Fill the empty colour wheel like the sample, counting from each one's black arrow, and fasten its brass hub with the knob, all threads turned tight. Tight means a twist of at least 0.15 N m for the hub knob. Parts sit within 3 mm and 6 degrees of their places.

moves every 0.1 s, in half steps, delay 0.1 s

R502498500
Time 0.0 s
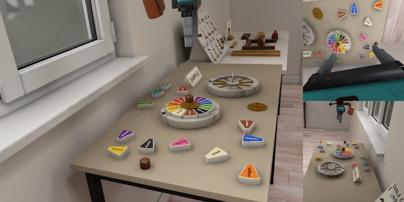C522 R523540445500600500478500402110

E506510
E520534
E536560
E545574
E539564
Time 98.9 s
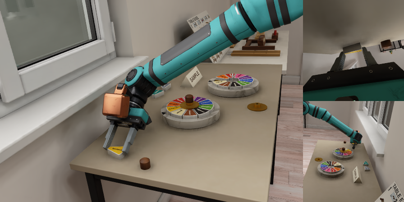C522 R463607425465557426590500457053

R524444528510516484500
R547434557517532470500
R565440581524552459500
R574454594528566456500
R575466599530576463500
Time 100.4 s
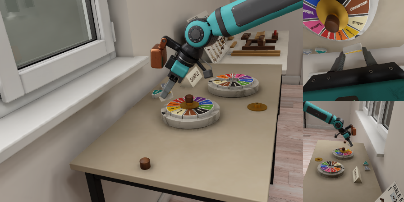C522 R503587480447581523468506405053

R608486621496590502500
R609490620499592496500
R608492616503594492500
R606494610509596490500
R605496606516594491500
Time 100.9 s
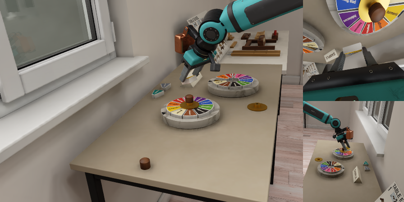C522 R526585505470581550417503444053

R603496603525592494500
R602500602532590498500
R600508601540584503500
R596518600546576508500
R582536583543560508500
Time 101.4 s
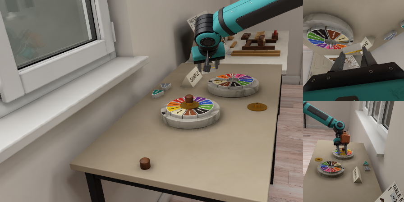C522 R547585528512572569401508509053

R562552563534542505500
R538552536
R519544516507510497500
R508524503
R504510498
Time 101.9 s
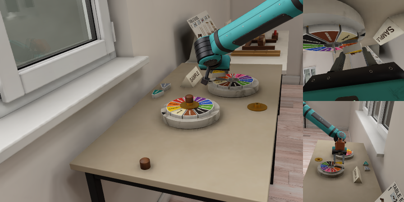C522 R559594541531557576408499538053

hold
hold
hold
R501500497
R500504496499500503500
R500510496
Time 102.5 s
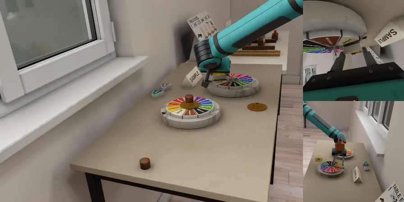C522 R559596541532557576408500539053

R500516496
R501518497500500500500
R499516498
R502514499
R501510497
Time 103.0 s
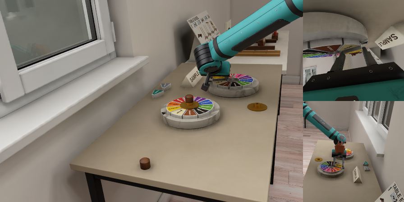C522 R559600541532558575408500539053

R501508497
R501506497
hold
hold
hold
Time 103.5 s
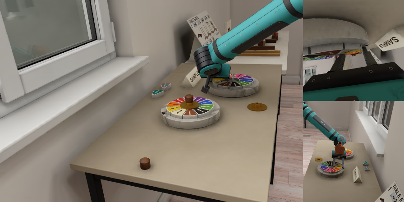C522 R559602541532557575408500539053

R502500499500500500510
R502500499500500500509
hold
hold
R501488497501500502500
R501472497
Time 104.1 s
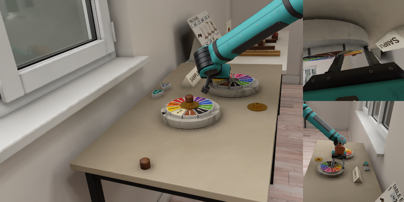C522 R559602541532557575408500539062

R503440492504498505500
R506406482508494510500
R518394455512486512500
R531408418509474511500
R545442384507462508500
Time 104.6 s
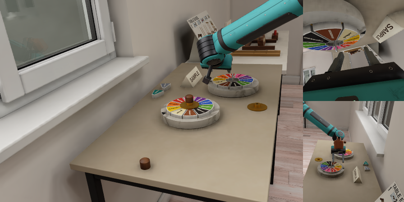C522 R560590538527556578407495536062

R551476364505456503500
R555508361504454499500
R553530359501452496500
R553546362499452494500
R552558367498454492500
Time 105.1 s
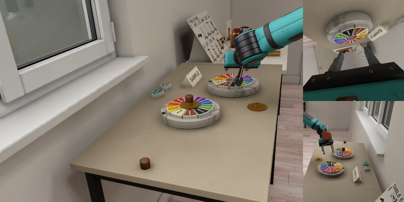C522 R570585511500553585400492506062

R546570385496460492500
R536576409495468492500
R525570439493478491500
R513556466494488491500
R507536487
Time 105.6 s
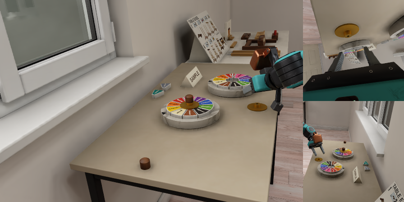C522 R579599488480555581402498478062

R503518497
hold
hold
hold
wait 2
R502500500
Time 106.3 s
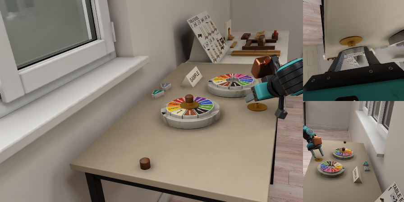C522 R580604487480557580403500476062

hold
hold
R502498500
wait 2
R500504498498500500484
R500510498
R500516498
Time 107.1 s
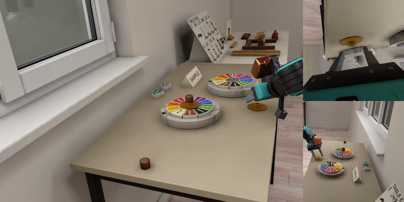C522 R580604487480557580403500476048

R502518500
R502516500
R502512500
R502506499
hold
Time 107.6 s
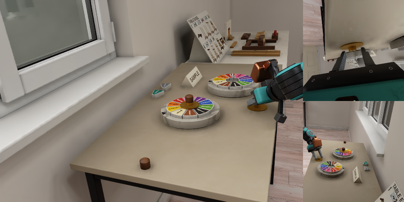C522 R580608487480558579403500476046

hold
hold
R500498500500502500468
hold
hold
R502498499
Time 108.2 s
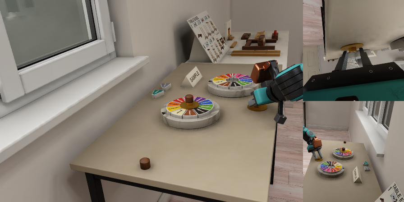C522 R580608487481558579403500477025

R502494499
R502480499501500502500
R501460502503498505500
R498424516506498510490
R493396537507498514500
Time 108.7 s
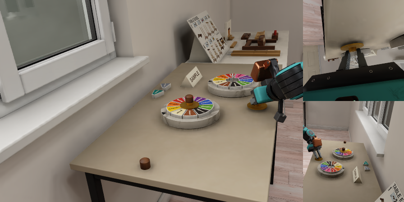C522 R580606487480557580403499477021

R485390572505496512500
R481404604502494507500
R476430630502490500500
R474450644501486496500
R473472650502482494500
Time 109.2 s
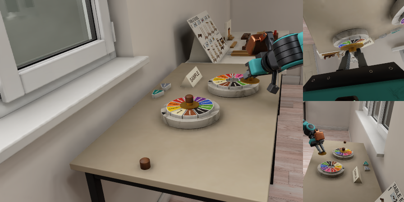C522 R576586503474554580404494473021

R472488646502482492500
R477512627501482492500
R483528600498486493500
R491536561498490495500
R497532529498494495500
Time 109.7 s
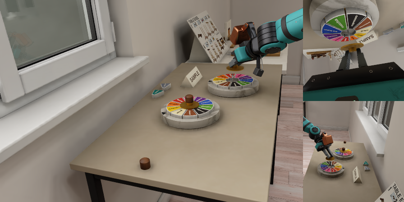C522 R570585532467556576408499461021

R499520506
R501508498
R501502498500500500500
hold
hold
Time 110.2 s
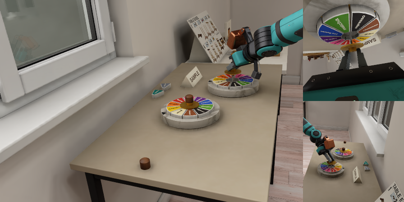C522 R570590536466557575409500459021

hold
R502498496
R500500496
R500504496
R501506498
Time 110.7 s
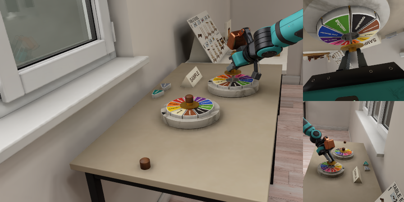C522 R570591536466557575409500459021

R501508498
R503510499
R501514498
R501518498
R501520498
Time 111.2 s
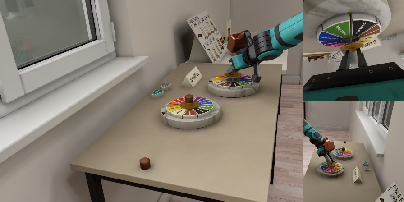C522 R570593536466557575409500459021

R501520498
R503518499
R501514498
hold
R502500496
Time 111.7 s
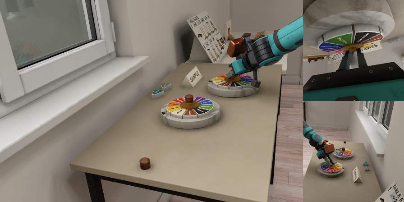C522 R570598536467558575409500459021

hold
hold
R501498498499500502519
hold
hold
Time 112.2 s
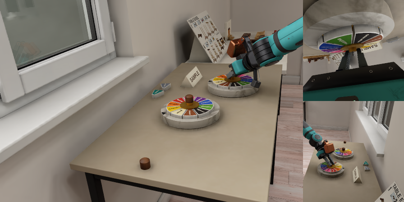C522 R570598536466557575409500459033

R501498498500500500500
R501494498
R501480498
R500458496502500501500
R489426480506500507500
R472404459508500510500
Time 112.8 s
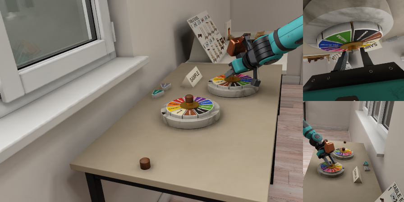C522 R569596536466557575409500459040

R448408426505500513500
R428428397498496514500
R412456378489494515500
R406474368485490513500
R402488364481488513500
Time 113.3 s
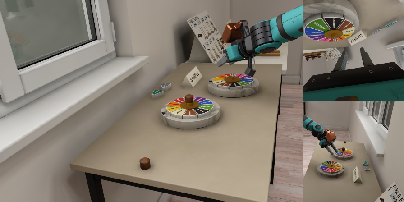C522 R558580520460553575410492458040

R402496362479486512500
R403504363476486508500
R402508362475486505500
R403512362472488501500
R405516361470490497500
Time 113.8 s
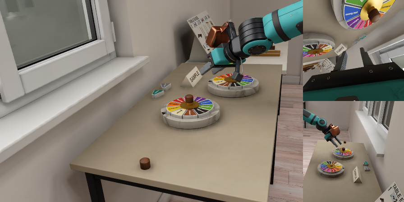C522 R537579491451560563414479453040

R406520360468492491500
R408522361469494485500
R411524361469496478500
R410526361467496473500
R412530359465496468500
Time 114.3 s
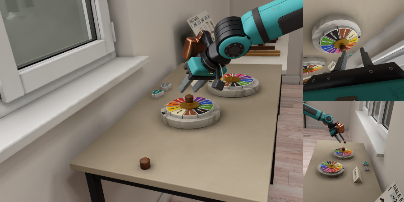C522 R517583462453576546415475454040

R415532360463498463500
R417536360462498460500
R417538362462496459500
R419542363462494459500
R423544370463494462500
